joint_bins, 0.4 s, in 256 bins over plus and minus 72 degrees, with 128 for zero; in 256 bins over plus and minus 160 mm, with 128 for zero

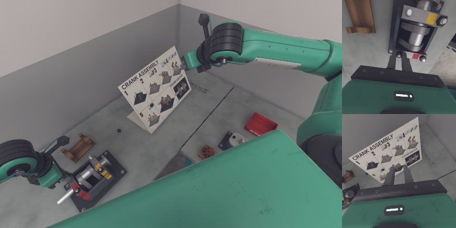R joints 84 69 -75 137 -123 76 61, 535 -260 356, 69 11 -71, 16 -99 0, 25. L joints 85 69 -110 135 -110 74 8, 377 292 123, 0 0 -100, -88 -47 0, 16. Torso joints 781. Base. Head -22 54. Camera 122 -27 682, 54 -22 -81, -37 -93 0

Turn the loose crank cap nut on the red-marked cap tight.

128 128 128 128 128 128 128 58 134 127 121 128 129 125 39 0 129 128 128 128 128 128
